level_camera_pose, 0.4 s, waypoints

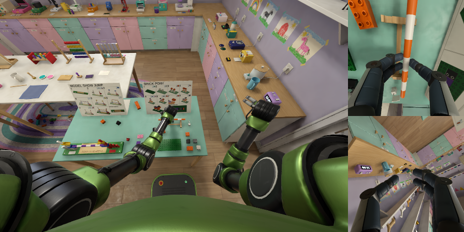R 451 539 432, 8 54 84, -86 -38 33, 29, tips 0 -24 146, 12 22 147, -12 22 146. L -23 877 510, 0 100 0, -2 0 100, 9, tips 0 13 145, 12 -12 146, -12 -12 147. Base. Head -2 58. Camera 1694, 0 85 53, 100 0 0
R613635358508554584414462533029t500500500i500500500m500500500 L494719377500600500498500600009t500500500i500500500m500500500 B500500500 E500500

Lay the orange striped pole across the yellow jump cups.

Rt500499499 L475695369522595522464487592000t500488495i500509496m500510496 E499500
